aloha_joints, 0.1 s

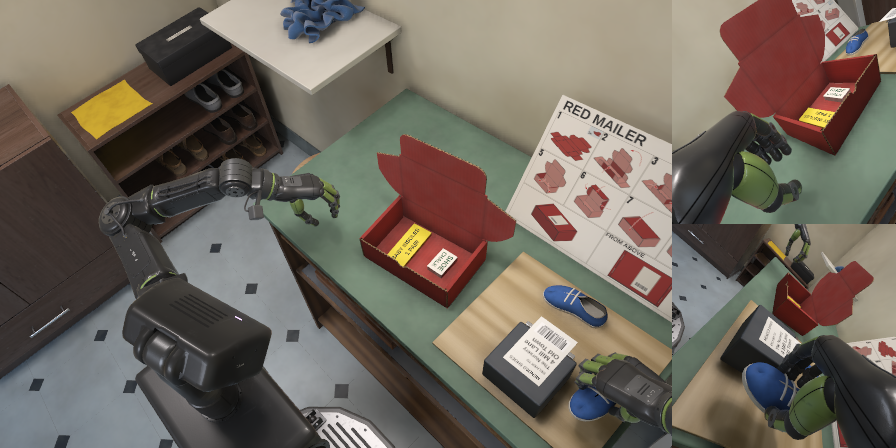R joints 73 61 -44 68 118 -101 -74, 481 -378 109, 11 19 -98, 6 98 19, 41, tips 15 20 124, 21 77 125, 4 75 125, -13 73 122, -28 73 109. L joints 67 86 -49 128 92 -54 21, 416 256 118, 16 -24 -96, -88 41 -25, 32, tips 15 -23 125, 21 -70 125, 4 -70 125, -12 -71 121, -27 -73 109. Torso joints 240. Base. Camera 82 -394 1025, 30 54 -79, 74 -66 -17
[1.173, 1.501, -0.853, 2.230, 1.602, -0.945, 0.364, 0.33, 0.015, -0.023, 0.125, 0.021, -0.070, 0.125, 0.004, -0.070, 0.125, -0.012, -0.071, 0.121, -0.027, -0.073, 0.109, 1.275, 1.071, -0.761, 1.179, 2.061, -1.767, -1.283, 0.43, 0.015, 0.020, 0.124, 0.021, 0.077, 0.125, 0.004, 0.075, 0.125, -0.013, 0.073, 0.122, -0.028, 0.073, 0.109, 0.240, 0.000, 0.000, 0.000]

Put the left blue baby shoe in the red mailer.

[1.173, 1.502, -0.853, 2.229, 1.603, -0.944, 0.364, 0.33, 0.015, -0.023, 0.125, 0.021, -0.070, 0.125, 0.004, -0.070, 0.125, -0.012, -0.071, 0.121, -0.027, -0.073, 0.109, 1.282, 1.066, -0.760, 1.180, 2.060, -1.769, -1.275, 0.27, 0.016, 0.036, 0.121, 0.021, 0.065, 0.123, 0.004, 0.072, 0.124, -0.013, 0.073, 0.122, -0.028, 0.073, 0.109, 0.240, 0.000, 0.000, 0.000]
